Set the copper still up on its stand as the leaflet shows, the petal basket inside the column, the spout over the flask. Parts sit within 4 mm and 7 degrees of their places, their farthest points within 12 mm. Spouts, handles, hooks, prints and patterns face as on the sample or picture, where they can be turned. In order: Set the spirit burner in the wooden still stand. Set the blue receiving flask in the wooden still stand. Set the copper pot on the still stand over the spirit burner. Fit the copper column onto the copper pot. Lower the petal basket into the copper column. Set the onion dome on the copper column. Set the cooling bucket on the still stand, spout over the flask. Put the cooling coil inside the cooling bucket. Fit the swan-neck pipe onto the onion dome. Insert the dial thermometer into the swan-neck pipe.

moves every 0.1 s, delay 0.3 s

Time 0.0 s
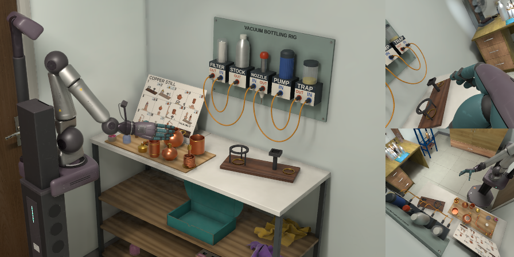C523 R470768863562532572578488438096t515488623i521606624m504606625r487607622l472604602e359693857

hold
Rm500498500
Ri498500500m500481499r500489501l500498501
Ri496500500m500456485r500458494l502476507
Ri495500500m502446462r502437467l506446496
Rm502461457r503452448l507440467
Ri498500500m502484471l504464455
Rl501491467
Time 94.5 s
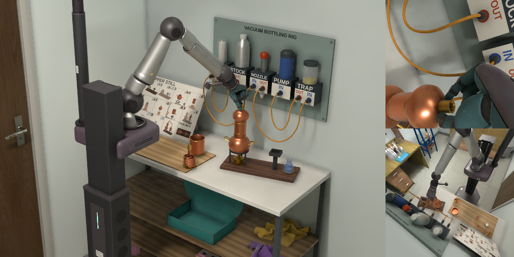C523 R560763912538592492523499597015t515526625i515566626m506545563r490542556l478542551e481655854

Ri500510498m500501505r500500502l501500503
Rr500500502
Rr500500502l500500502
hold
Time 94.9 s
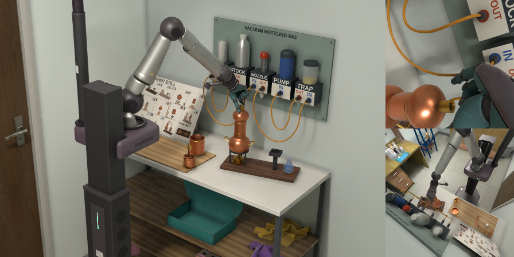C523 R560763912538592492523499597069t515490623i515604624m506543572r490541564l478539557e480655854

Rl500500501
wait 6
R499496499
R499488499
R497478500500498500500
R493467502500494501500
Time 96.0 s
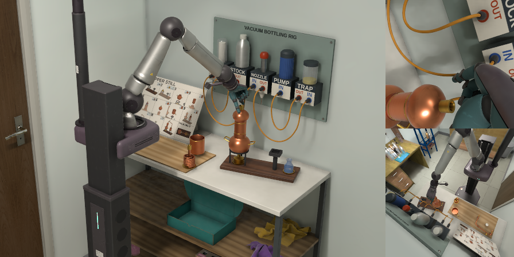C523 R560762912538592492523499597071t515488623i515604624m506544574r490540566l478539560e480655854

R486467506500490501500e480490497
R476475511500485502500
R467488515500481502500
R461502518500478503500
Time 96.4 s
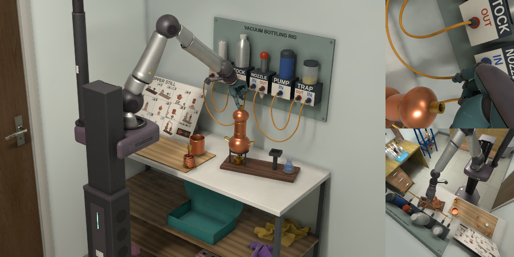C523 R559755912538592493520499598071t515488623i515604624m506544574r490540566l478539560e476653856

R459511520500476503500
R459518520500476503500
R460521519500476503500
R461524519500476503500
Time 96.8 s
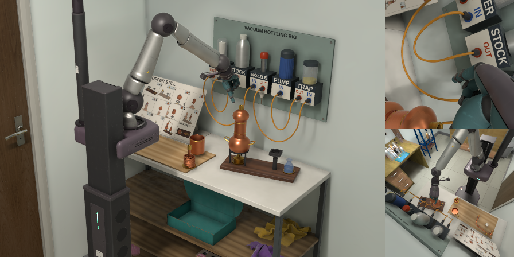C523 R547753919536593502495500600071t515488623i515604624m506544574r490540566l478539560e472651853

R462526518499476503500e520511503
R463528518499476502500
R465529517499476502500
R466531517499476502500
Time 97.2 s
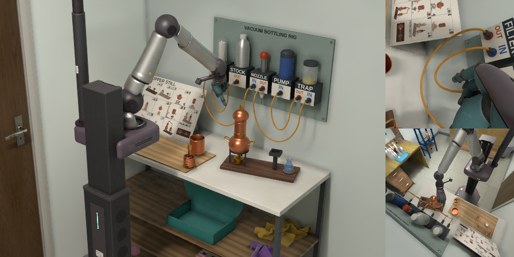C523 R534760926531594511468500595071t515488623i515604624m506544574r490540566l478539560e477654854

R468533516499476503500
R469536515498476503500
R472538513498476502500
R475540512498476502500e529529520
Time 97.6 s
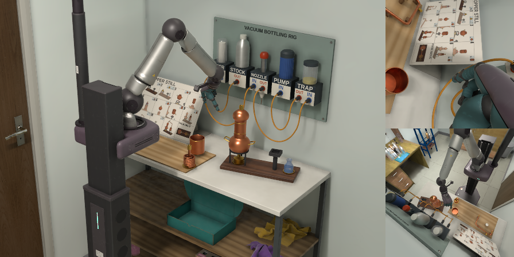C523 R524769932526595517446500584071t515488623i515604624m506544574r490540566l478539560e483657856

R478543510498476502500
R482545509498477502500e525534528
R485547507498478501500e518534536
R489548505498481501500e513534540
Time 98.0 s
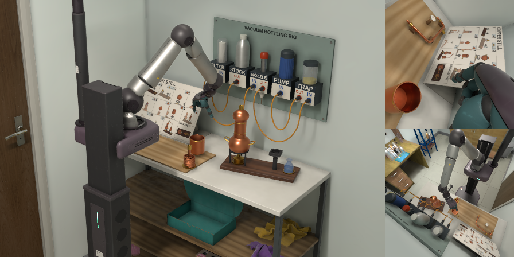C523 R514784937517596521423500563071t515488623i515604624m506544574r490540566l478539560e494668864

R493545503499485500500e511532533
R496537501
R498525499
R499513499500499500500
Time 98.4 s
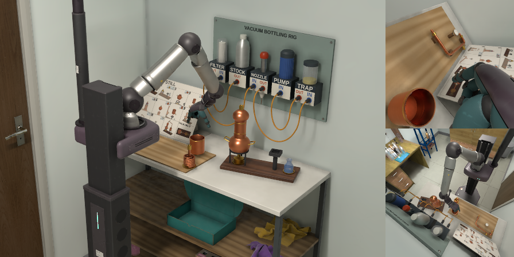C523 R510798939511597522411500546071t515488623i515604624m506544574r490540566l478539560e499676873

hold
hold
hold
hold
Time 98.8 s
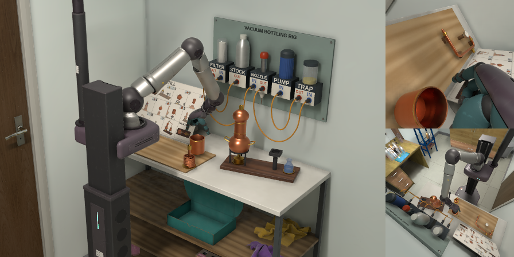C523 R509807939510597522409500541071t515488623i515604624m506544574r490540566l478539560e501684879

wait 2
Ri501501499m500500503
Ri504502500m499503520
Ri506502500m498525542
Ri507503499m499549544
Rm501556526
Rm502535507
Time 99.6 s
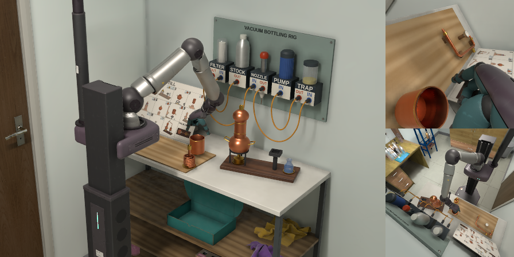C523 R509807940510597522409500541070t515488623i517603625m506543582r490540566l478539560e502684879

Ri501503499m501517500
hold
hold
hold
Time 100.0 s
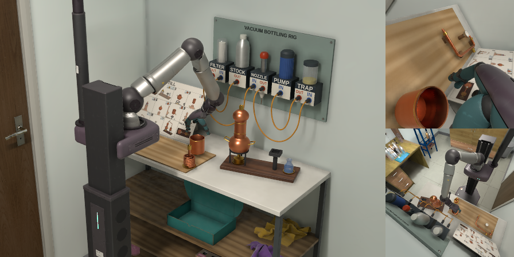C523 R509807940510597522409500541096t515488623i523602626m506600626r490540566l478539560e502684879

hold
R500505499
R500512499
R501520499500501500500
R501524500
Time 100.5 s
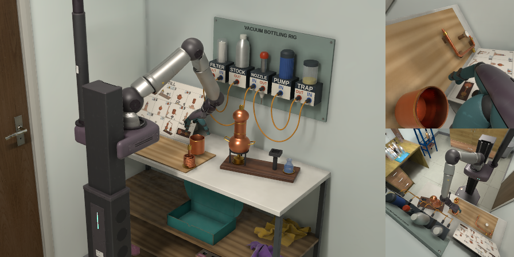C523 R509807940510597522409500541096t515487623i524604625m506606625r490540566l478539560e502684879

R501522500
R500518499
R500511499
hold
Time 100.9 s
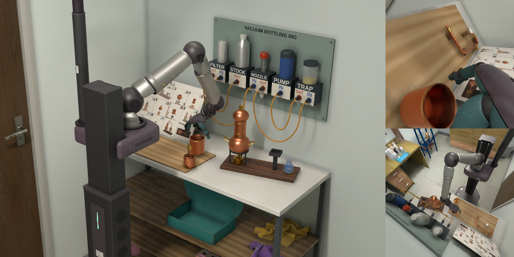C523 R510814940510597522409500542096t515487623i524604625m506606625r490540566l478539560e504689880

hold
hold
hold
hold
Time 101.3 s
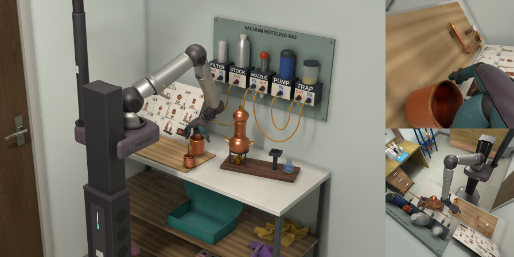C523 R510817940510597522409500542096t515487623i524604625m506606625r490540566l478539560e505691881

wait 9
Rt500511502i500495501m500495500
Ri500495501
Rt500509501i500498500m500495500
Rt500505500i500507498m500495500
Rt500504500m500495500
Rt500505500m500495500
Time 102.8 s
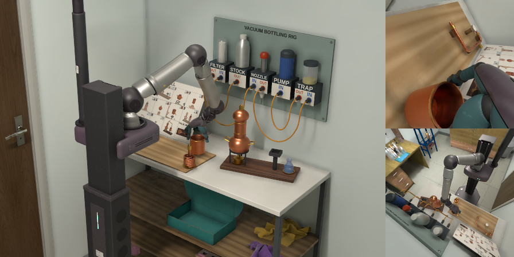C523 R510817940510597522409500542085t515498625i523596627m506601625r490540566l478539560e505691881

Rt500505500m500495500
Rt500505500m500495500
Rt500505500m500495500
Rt500501500m501500500
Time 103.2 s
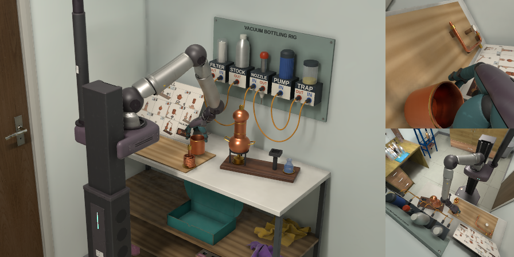C523 R510817940510597522409500542080t515503624i523603625m506594625r490540566l478539560e505691881

Rt500512500i500495502m500495500r500500499l501500499
Rt500523499i500489503m500489499r500500497l501500497
R499498499t501530496i499486503m500484498
R499490499t501527496m500482498r500500497l501500497
R500479499500501500500t501528496i499490502m500481498r500500497e495485493
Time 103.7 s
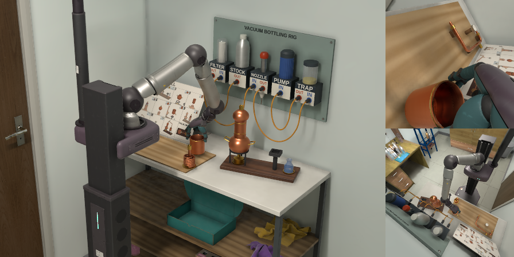C523 R510817940510597522409500542073t516508625i523598627m506594625r490540565l479539558e505691881

R501462497501505500500l501500498
R501449493500510500500r500500497l500500498
R503444487500516500500l500500498
R505446481500520501500
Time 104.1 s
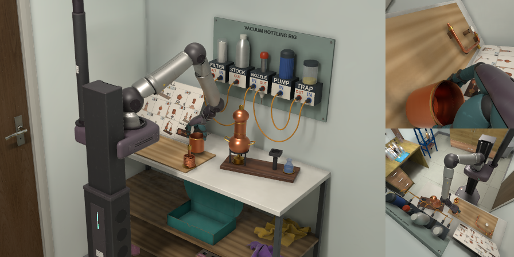C523 R510811940511597522410500543071t516509625i523596627m506593625r490540561l479539555e504687879

R508452474500523501500r500501498l500501498
R510458468500524500500e476462465
R512464463500525500500
R513470460500525500500r500501499l500501499
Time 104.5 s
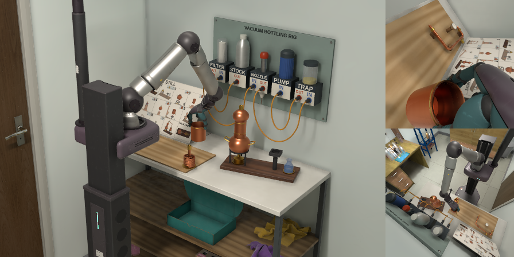C523 R512794934515597519421500561071t516508625i523596627m506593625r490540559l479539553e495672871

R515475457500525500500
R516479455500525500500
R516483452500525500500i500492501r499501499l500501499
R516487451500525500500
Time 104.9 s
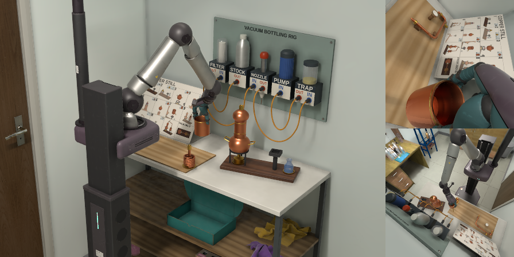C523 R516784923519597515438500579071t516508625i523596627m506593625r490541557l478541551e489663862

R517490451500525500500
R517492451500525500500e484489477
R519493451500525500500
R520494452500525500500
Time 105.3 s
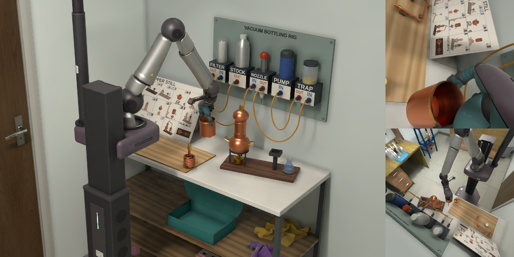C523 R521779908522597509464500593072t516507625i524596627m506592626r490542556l478542551e482656853

R523494453500525500500
R526494456500525500500
R531494459499525499500
R535494463499525499500
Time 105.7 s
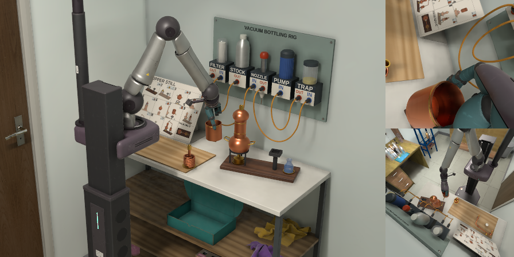C523 R529777890524597502495499600072t515507625i524596627m506592626r490542556l478542550e476652845

R540493469499525500500
R544493475500526500500
R548494484500526500500e511506502
R550494494500525499500
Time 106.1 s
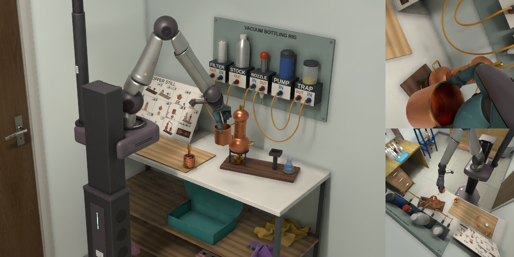C523 R539775878524597495520500598072t515507625i524596627m506592626r490542556l478542550e475652843

R551494504500525499500
R551495511500525499500
R549496518500525499500
R548496522500525500500
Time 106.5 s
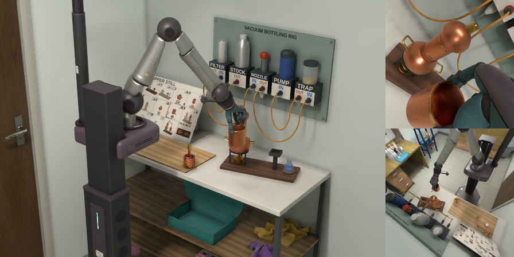C523 R555773873521597488548500588071t515507625i524596627m506592626r490542556l478542550e478653844

R547497525500525499500
R547498527500525499500
R546500528499525499500
R546502528499525499500
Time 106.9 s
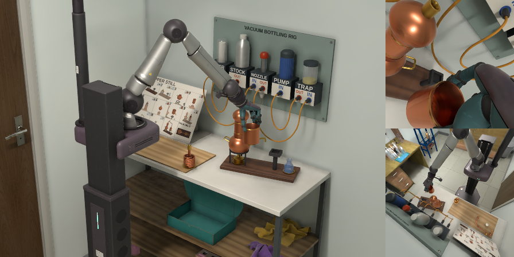C523 R573773879515597483574501568071t515507625i524596627m506592626r490542556l478542550e485659860

R546506528499525499500e503561584
R545512528499524498500e507571572
R541523525499520498500
R533532521500515499500
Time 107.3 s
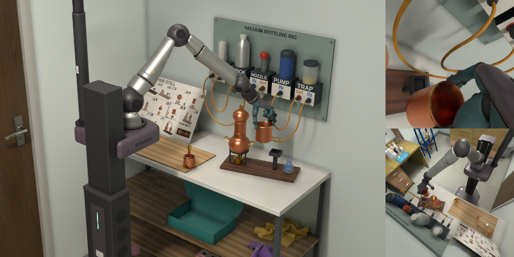C523 R587774886510597479588501547071t515507625i524596627m506592626r490542556l478542550e486669881

R520533513500509499500
R510527506
R502517502
hold
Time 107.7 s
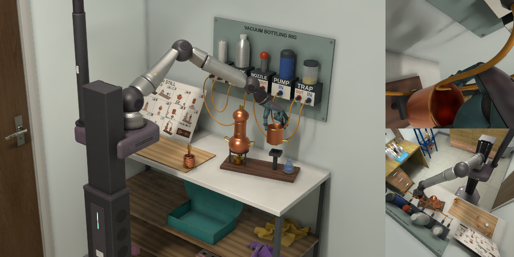C523 R601783895506597476597501526071t515507625i524596627m506592626r490542556l478542550e491696902

R499502499
hold
hold
R499501498502501500500t502530496i498493501m500484498r500501500
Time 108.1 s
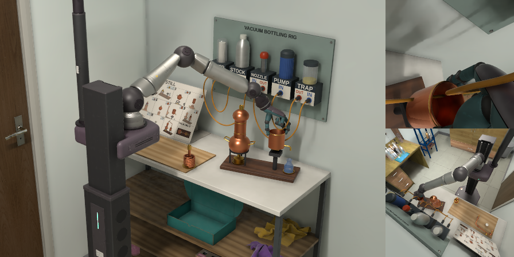C523 R601788895506597476597500524071t515507625i524596627m506592626r490542556l478542550e492699903

R500504497504501500500
R500509496505501500500
R500514497505501500500
R499514498
R499512499
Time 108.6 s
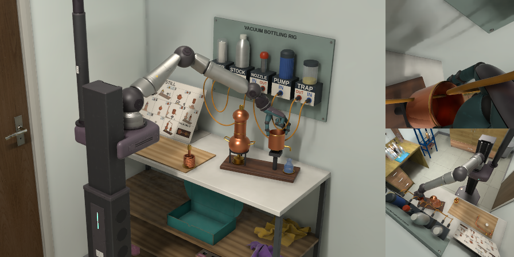C523 R601788895506597478597500524072t516507625i523596627m506592626r490543556l478542550e493699903

hold
hold
hold
Rt501523498i500495501m500488499
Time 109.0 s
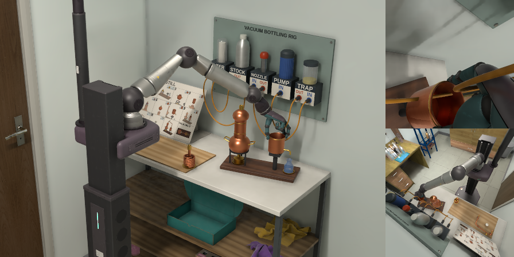C523 R602793895505598482597499523071t516507625i523596627m506592626r490543556l478542550e495700901

Rt500508500i500499501m500496500
Rt500499500i500501500m500501500
R499500499t500497500i500502499m500503500
Rt500495500m500505500
Rt500486499i500505499m500508500r500498503l501498504
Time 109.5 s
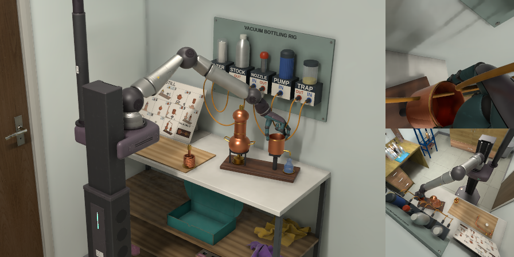C523 R602794894505598482597499523073t516507625i523596627m506593626r490543556l478542550e495700901

Rt500486499i501509498m500505500r500499503l500499503
Rt500493499i501511496r500498506l501498505
Rt500501500i500506498r500500504
Rr500500504l500500502
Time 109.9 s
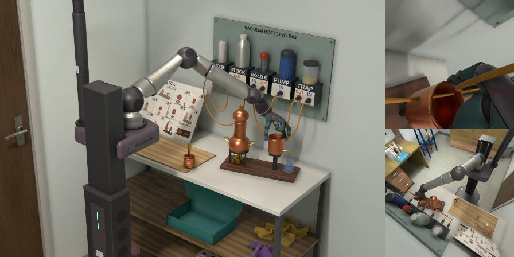C523 R602794894506598482597499523093t515492624i523600626m506601626r490542559l478540553e495700901

R499498500i500499501r500500502l500500502
R499491500i500495501r500500502
R498482499i500494501
R493474496r500499501l501500502e492481498
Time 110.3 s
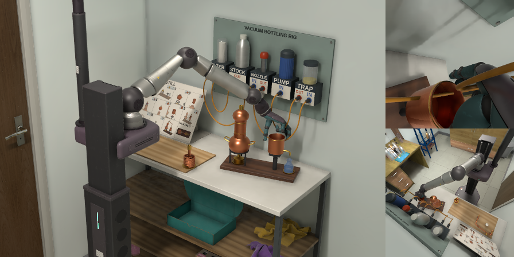C523 R602794894506598482597499523095t515493624i523607624m506601626r490541563l478540556e495700901

R484471491499499500500r500499501
R469474484498497500500i501504498
R454481477498495500500r500500501
R442490472497493499500e478440467
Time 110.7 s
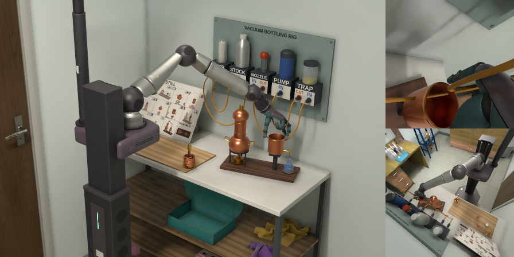C523 R601788894506598482597499523090t515494624i523597627m506601626r490541565l479539559e494697901

R437496469496492499500e483438451
R434501469496492500500e489440435
R433503471495492500500e494447422
R431504476495492499500e494457422
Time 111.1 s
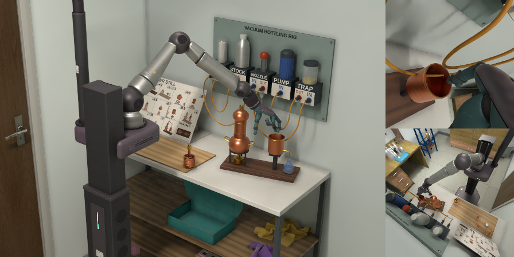C523 R583782885508598479596498530090t515493624i524597627m506601626r490541566l479539559e486676890

R430504484495491499500e490468434
R429504495496491498500e486477455
R428505503496491498500e483483474
R429507511496492499500e482488491
